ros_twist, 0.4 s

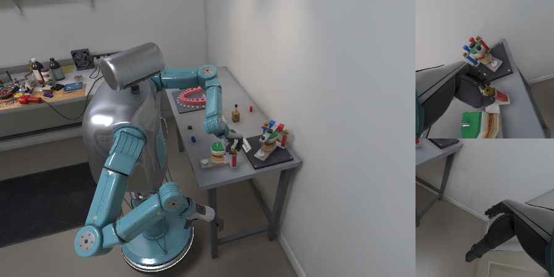R 318 -395 111, -9 0 -100, 100 0 -9, 96, tips 15 -12 123, 21 106 124, 4 106 125. L 478 -14 119, 0 0 -100, -81 -59 0, 26, tips 15 -26 125, 24 -67 126, 7 -68 125. Base. Camera 343 -911 963, 1 76 -65, 100 -5 -4

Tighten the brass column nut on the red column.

right_twist: {linear: {x: 0.000, y: 0.000, z: 0.000}, angular: {x: 0.00, y: 0.00, z: 0.00}}
right_gripper: {position: 0.096}
right_thumb: {thumb_x: 0.000, thumb_y: 0.000, thumb_z: 0.000}
right_index: {index_x: 0.000, index_y: 0.000, index_z: 0.000}
right_middle: {middle_x: 0.000, middle_y: 0.000, middle_z: 0.000}
left_twist: {linear: {x: 0.002, y: 0.001, z: 0.000}, angular: {x: 0.00, y: 0.00, z: 0.00}}
left_gripper: {position: 0.016}
left_thumb: {thumb_x: 0.000, thumb_y: -0.015, thumb_z: 0.000}
left_index: {index_x: 0.000, index_y: 0.015, index_z: 0.000}
left_middle: {middle_x: 0.000, middle_y: 0.010, middle_z: 0.002}
cmd_vel: {linear: {x: 0.000, y: 0.000}, angular: {z: 0.000}}
